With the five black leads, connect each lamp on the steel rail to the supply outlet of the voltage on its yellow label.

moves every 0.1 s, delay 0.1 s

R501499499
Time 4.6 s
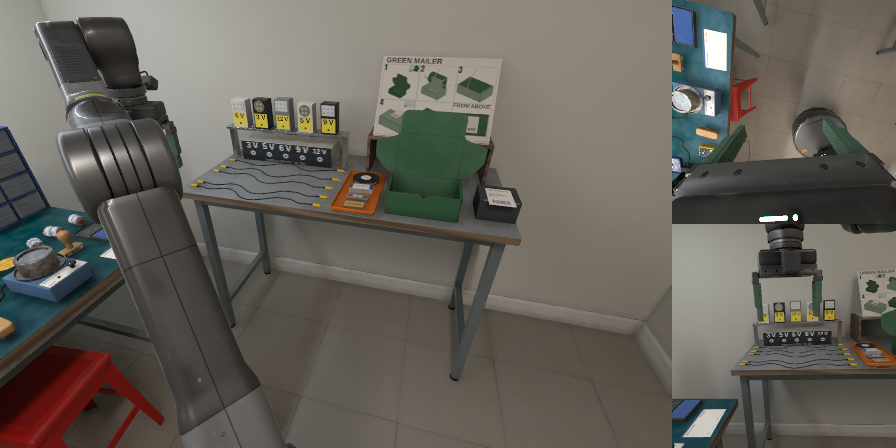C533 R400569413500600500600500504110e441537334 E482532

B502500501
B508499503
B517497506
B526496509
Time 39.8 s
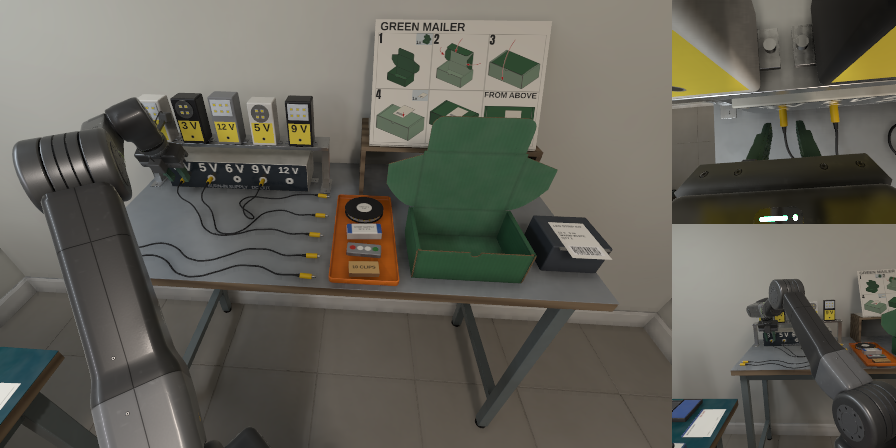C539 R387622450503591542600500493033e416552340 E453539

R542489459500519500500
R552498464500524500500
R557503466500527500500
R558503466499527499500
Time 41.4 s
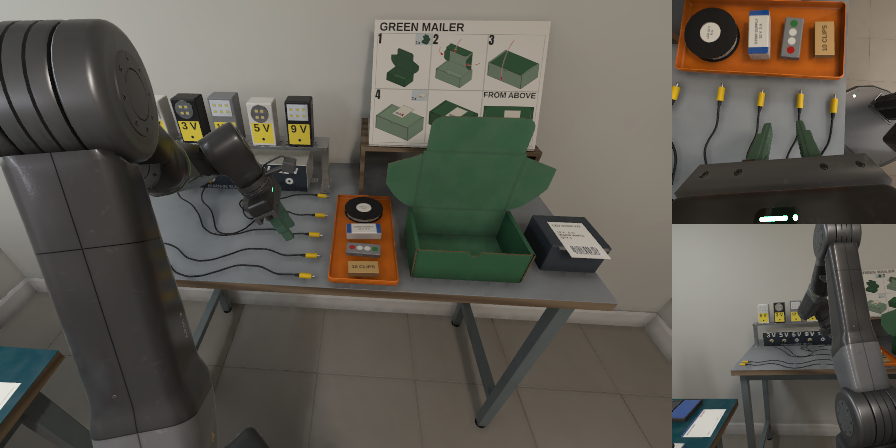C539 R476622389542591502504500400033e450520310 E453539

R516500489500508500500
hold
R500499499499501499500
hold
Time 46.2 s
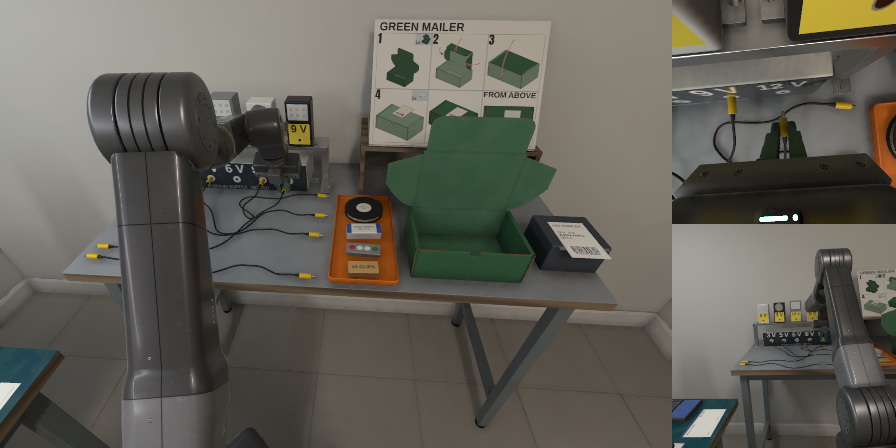C539 R464625441503593538600500493010e452535334 E453539

R501500501500500500500
hold
hold
hold
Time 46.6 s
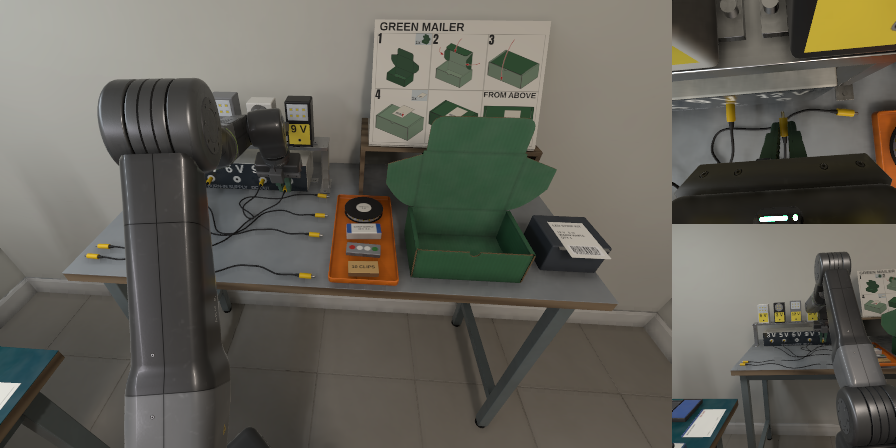C539 R464626444503593538600500493010e452537336 E453539

R502498505
R504498511
R503499512
R501499510
R500498510
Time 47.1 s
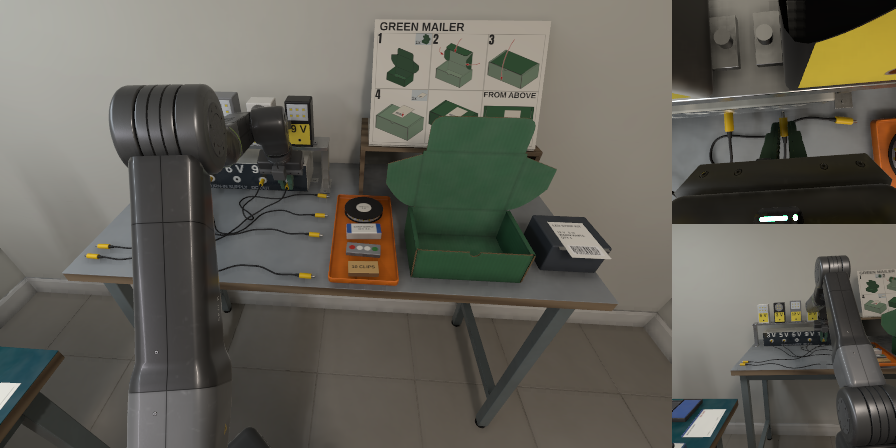C539 R465626447503593538600500493010e453539339 E453539

R501498512
hold
hold
hold
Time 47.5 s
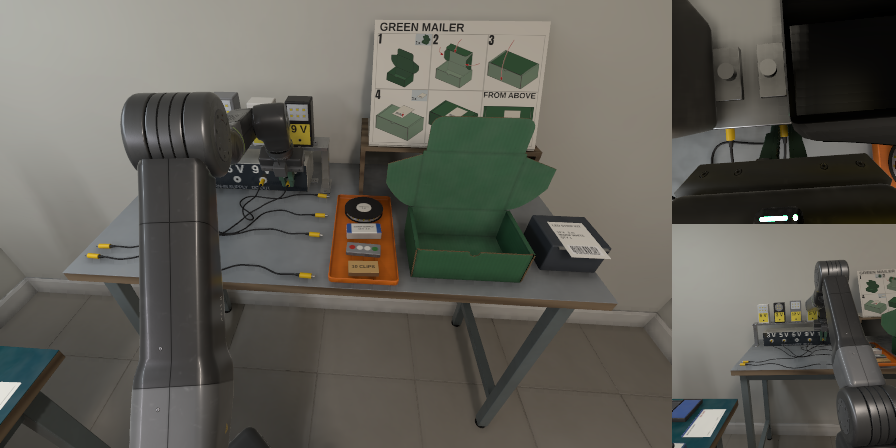C539 R465626451502593536600500493010e453542342 E453539

R500498502
R500499500502500500523
R500499499
hold
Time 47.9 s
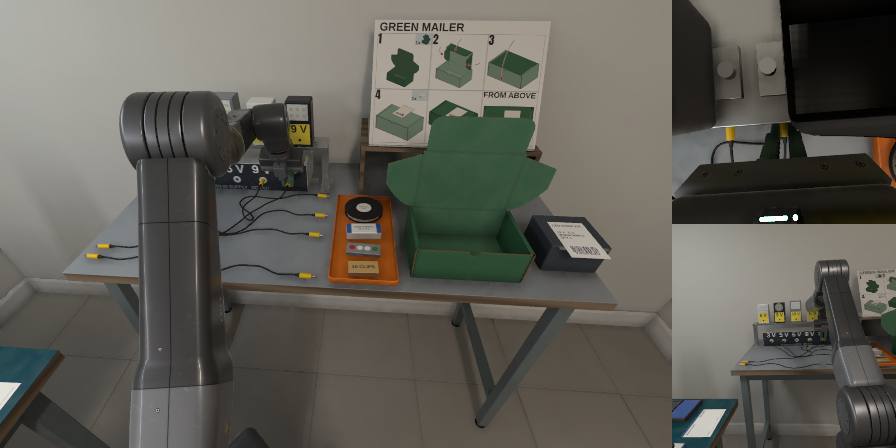C539 R465626450502593537600500494010e453541342 E453539

hold
hold
hold
R499497497
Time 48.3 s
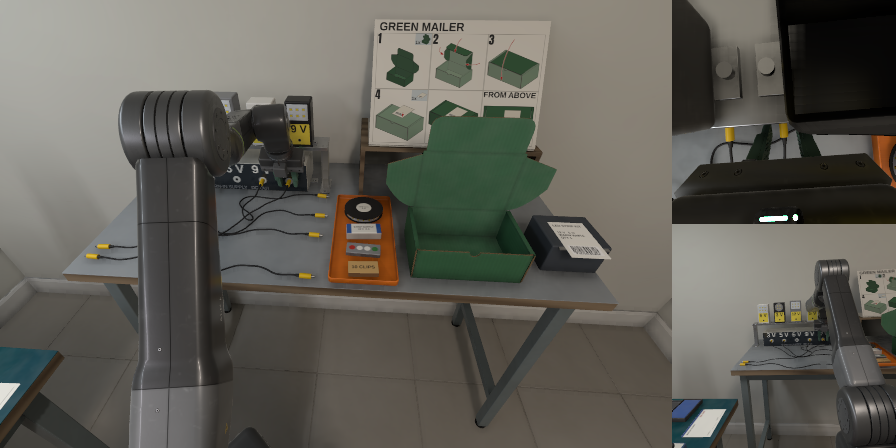C539 R465626450502593538600500493033e453541341 E453539

R499489487502500500500
R499480475503501500500
R502475461503507500500
R505479453503514499500
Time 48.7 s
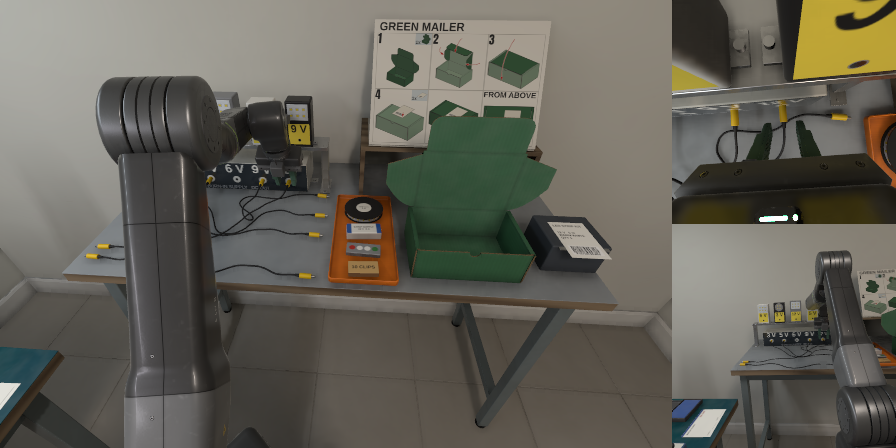C539 R465620443503591540600500492033e453536335 E453539

R508488454502521499500
R510498458500525500500
R511503461499527500500
R511504460500527500500
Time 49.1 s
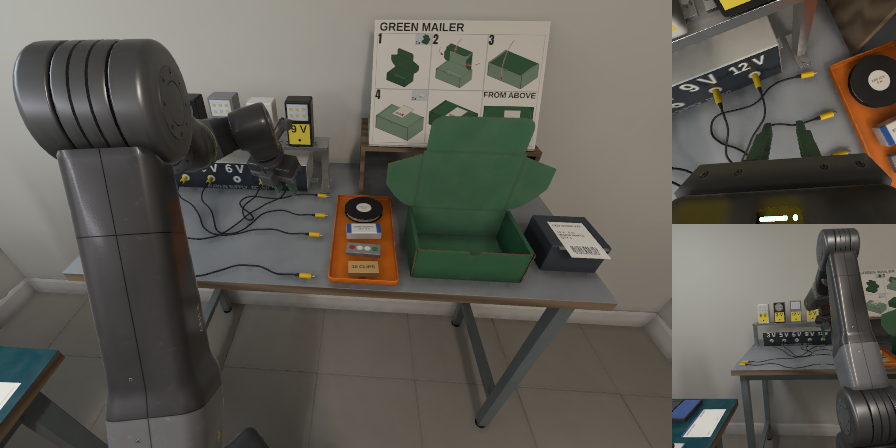C539 R469617424517591539592500460033e452525319 E453539

R511503460500527500500
R511503460500527500500
R511503460500527500500
R511503460499527500500
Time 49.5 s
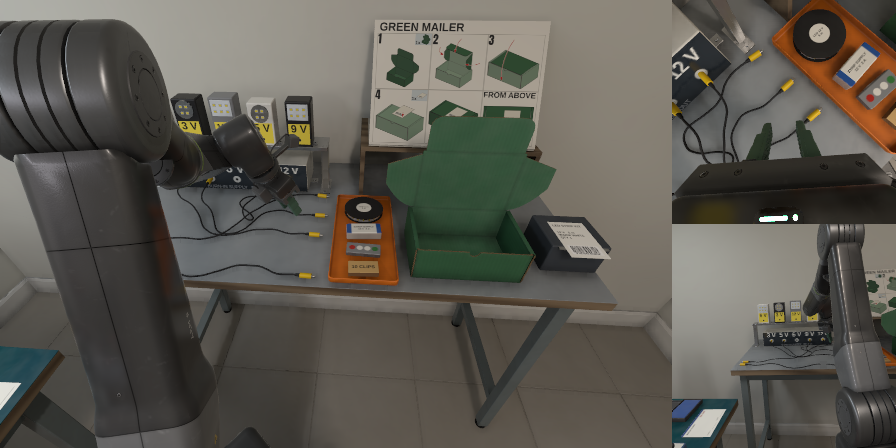C539 R473619407531591530569501427033e452521311 E453539

R510503460499527500500
R509503460500527500500
R509502459500527500500
R509503459500527500500
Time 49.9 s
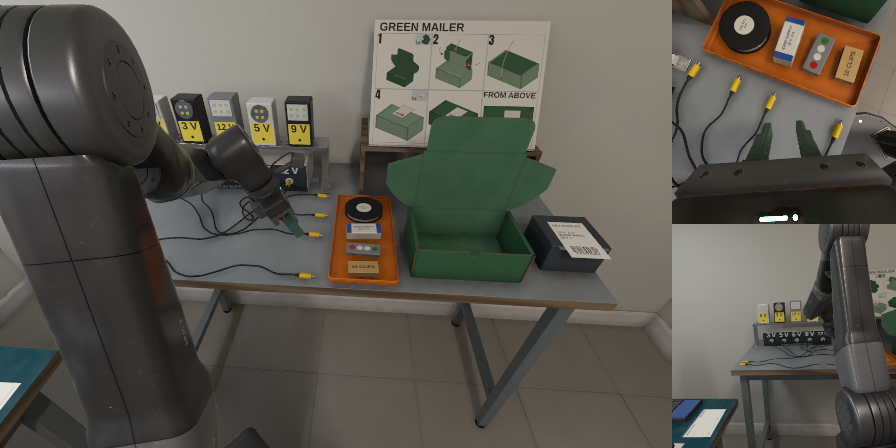C539 R478620390539591515534501406033e452518305 E453539

R509503459500527500500
R508503461499526500500
R507502468499522500500
R505502477500516500500
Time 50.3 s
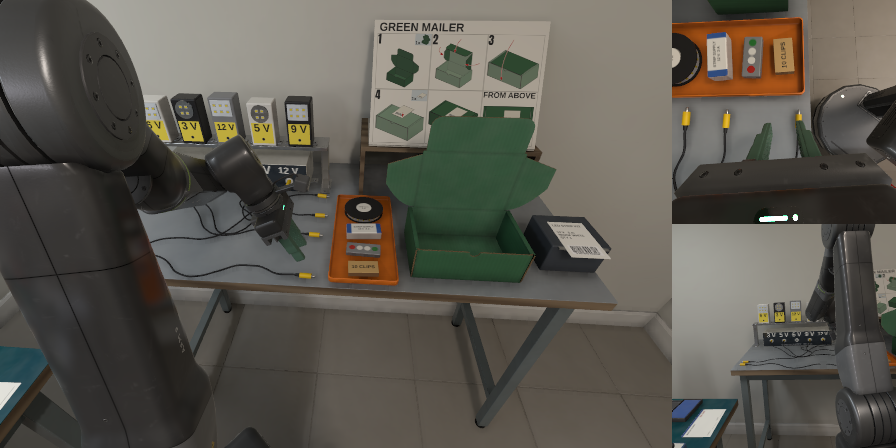C539 R482622373542591498496500400033e453516300 E453539

R502501487500508500500
hold
hold
hold
hold
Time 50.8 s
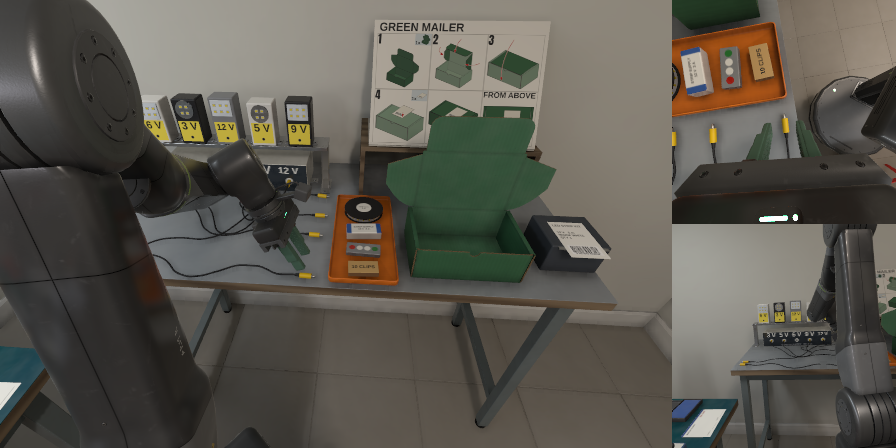C539 R483622369542591494485500401033e453515298 E453539

hold
hold
R500500500
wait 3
R500508499
R500516499
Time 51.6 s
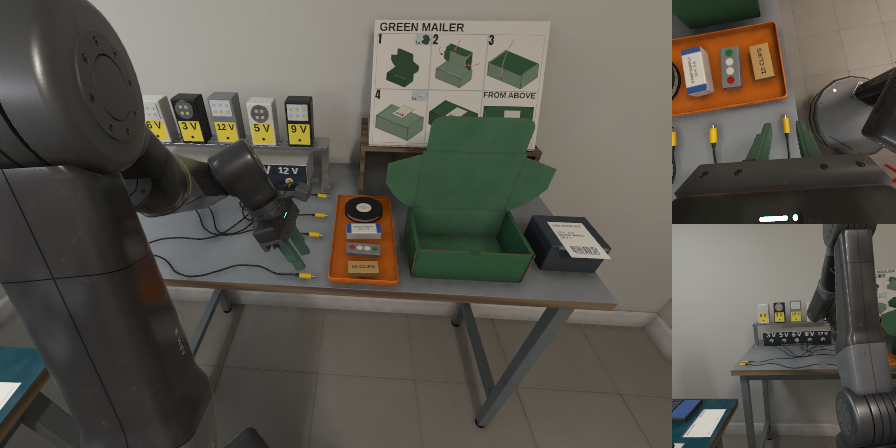C539 R483622369542591494485500401033e453516298 E453539

R500519499
R499518499500499500500
R499515499
R499510499
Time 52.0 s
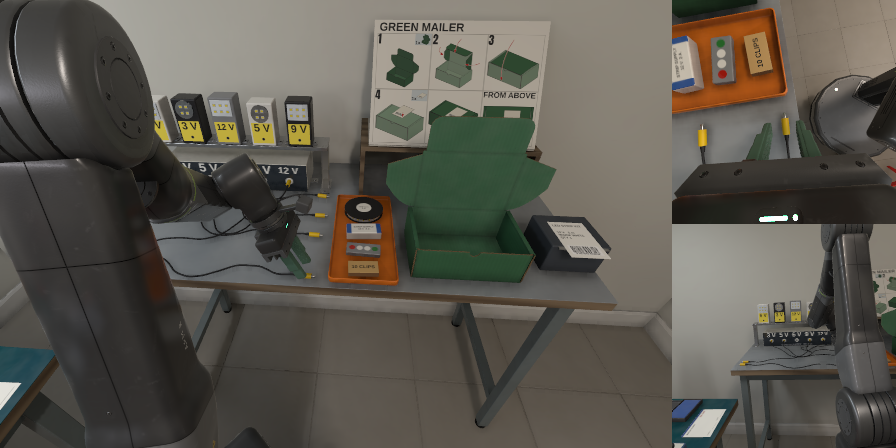C539 R483630369542591494486500401033e453517303 E453539

R500506499
R500504499
hold
hold
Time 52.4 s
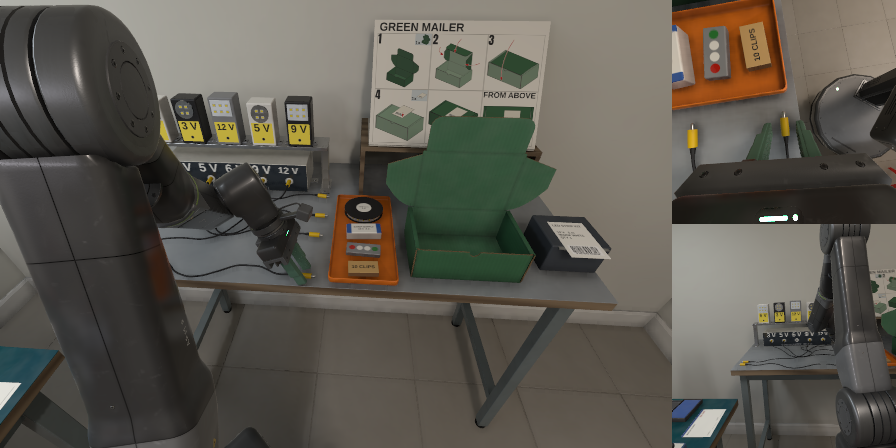C539 R483633369542591494486500401033e452518305 E453539

R500499499500500500466
hold
hold
hold
hold
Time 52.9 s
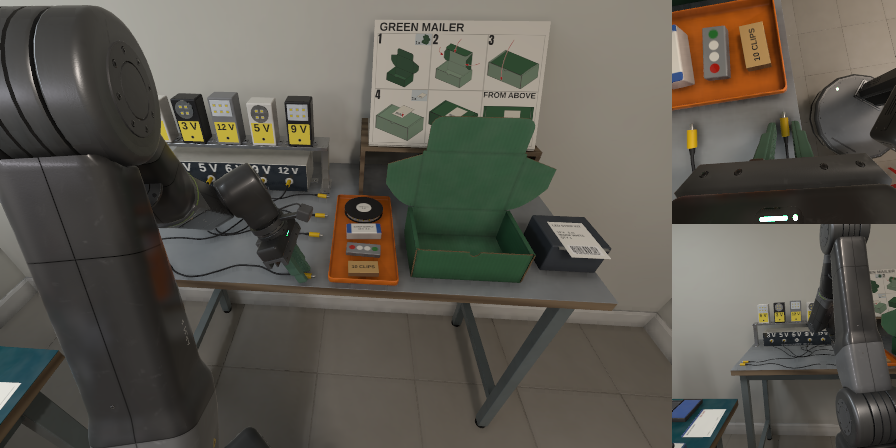C539 R483633369542591494486500401012e452518305 E453539

hold
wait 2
R495488507500493500500
R489475515500485500500
R483468522500478500500
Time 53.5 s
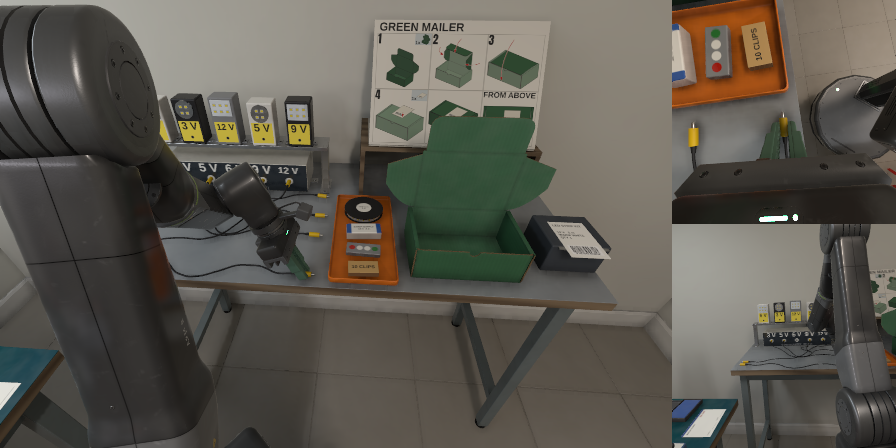C539 R482632370542591496490500400010e452518304 E453539

R478468528500474501500
R473475534500472501500
R469483538500472501500
R465493541500472501500
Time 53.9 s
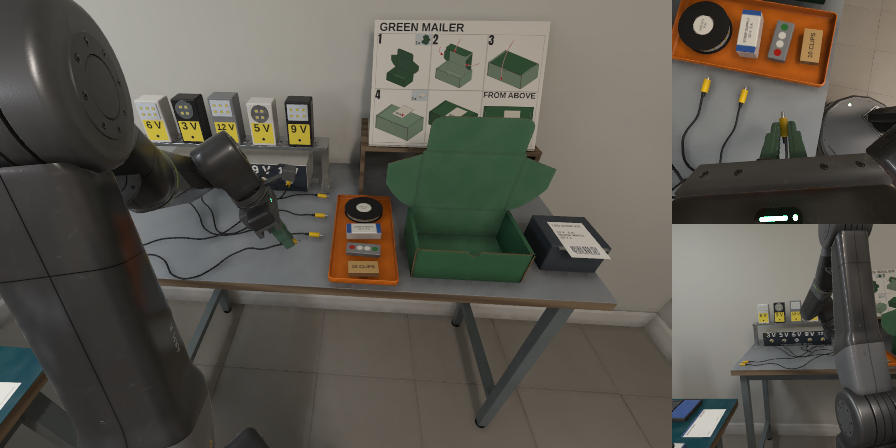C539 R473619383540591511527500404010e451516299 E453539

R462500543500472501500
R461504544501472501500
R461504544501471501500
R460504544500471501500
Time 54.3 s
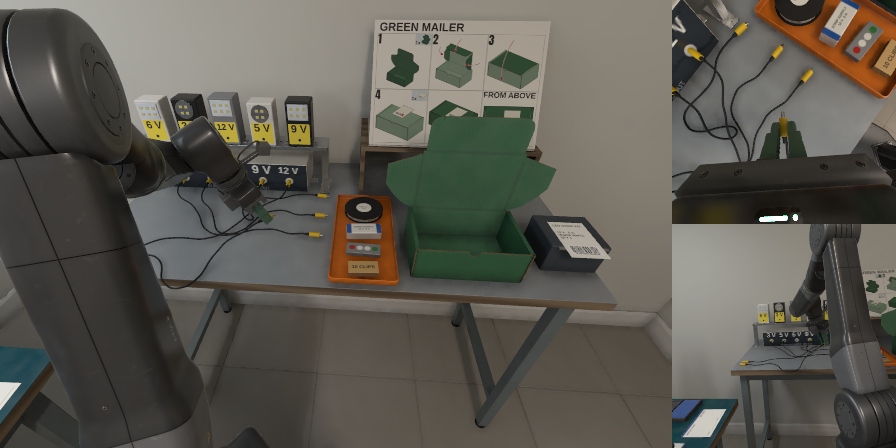C539 R457618401531591526564499423010e446519307 E453539

R460504544500472501500
R460504543500472501500
R461503543500472501500
R462505545500473501500
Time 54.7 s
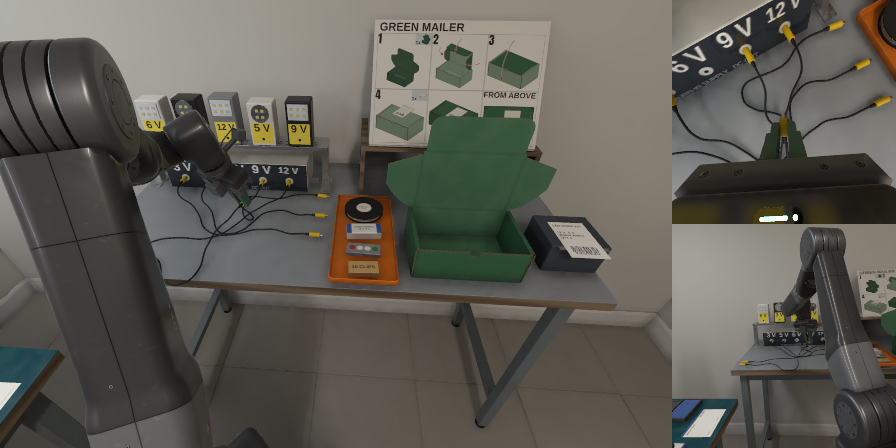C539 R440620420517592535590499457010e440525318 E453539

R466508546500476501500
R478510539500483501500
R490510531500491500500
R497508522501496500500
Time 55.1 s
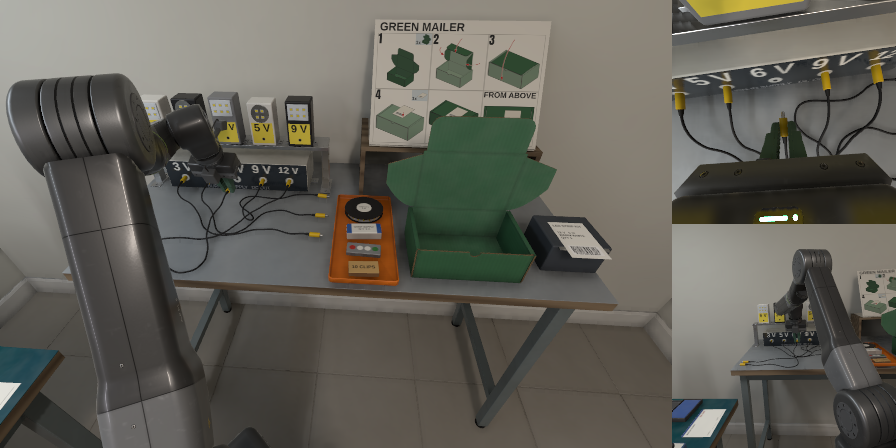C539 R426623439504592538600500490010e436536331 E453539

R500507515
R501503507
hold
hold
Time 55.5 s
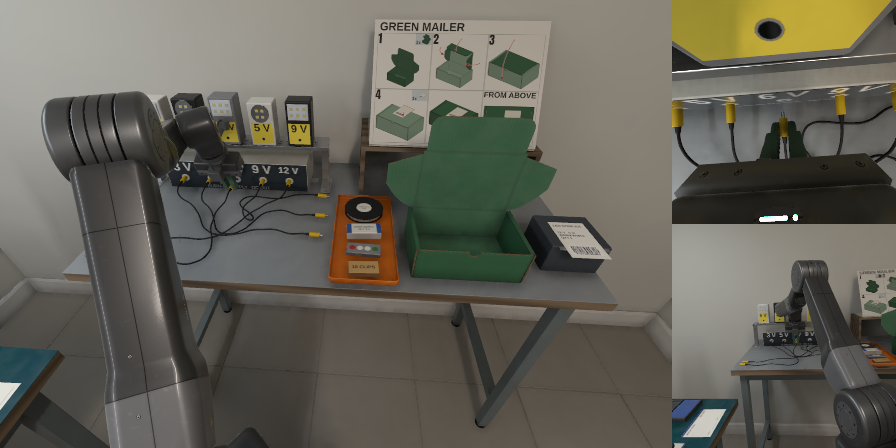C539 R425627447503592539600500494010e435541338 E453539

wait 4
R500498498
hold
hold
hold
R502498505
